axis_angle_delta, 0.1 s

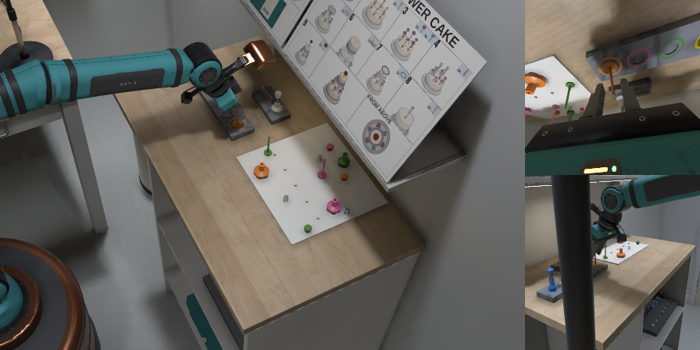R 821 -10 73, 44 -3 -90, 8 100 0, 29. Camera 226 -1099 1415, 33 52 -79, 87 -48 4

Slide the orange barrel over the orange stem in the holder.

position: -0.1 0.1 0.5
